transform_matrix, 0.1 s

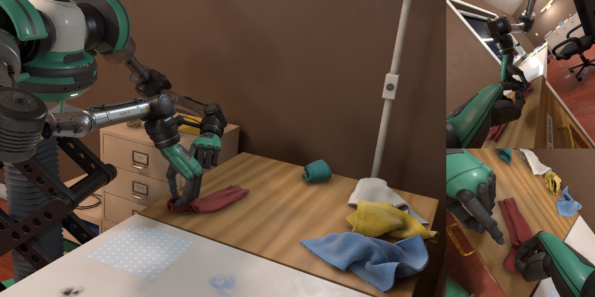R 425 -88 201, -23 -3 -97, 97 12 -23, 0, tips 16 43 122, 20 55 124, 4 55 124, -13 53 122, -28 55 109. L 429 34 201, 5 -50 -87, -10 86 -50, 0, tips 33 -78 95, 28 -110 121, 5 -41 64, -10 -37 59, -22 -38 54. Base. Camera 748 -1022 670, -22 92 -33, 97 25 7
right matrix: -0.127 0.966 -0.225 0.425 0.992 0.123 -0.030 -0.088 -0.002 -0.227 -0.974 0.201; gripper: 0.000; thumb: 0.016 0.043 0.122; index: 0.020 0.055 0.124; middle: 0.004 0.055 0.124; ring: -0.013 0.053 0.122; little: -0.028 0.055 0.109
left matrix: -0.994 -0.100 0.054 0.429 -0.113 0.861 -0.496 0.034 0.003 -0.499 -0.867 0.201; gripper: 0.000; thumb: 0.033 -0.078 0.095; index: 0.028 -0.110 0.121; middle: 0.005 -0.041 0.064; ring: -0.010 -0.037 0.059; little: -0.022 -0.038 0.054
base: 0.000 0.000 0.000

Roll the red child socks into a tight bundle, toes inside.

right matrix: -0.127 0.934 -0.333 0.425 0.992 0.118 -0.048 -0.089 -0.005 -0.336 -0.942 0.202; gripper: 0.009; thumb: 0.015 0.034 0.124; index: 0.021 0.060 0.125; middle: 0.004 0.060 0.125; ring: -0.013 0.060 0.122; little: -0.028 0.061 0.109
left matrix: -0.994 -0.099 0.054 0.429 -0.113 0.861 -0.496 0.034 0.003 -0.499 -0.867 0.201; thumb: 0.033 -0.079 0.095; ring: -0.009 -0.038 0.059; little: -0.022 -0.038 0.055
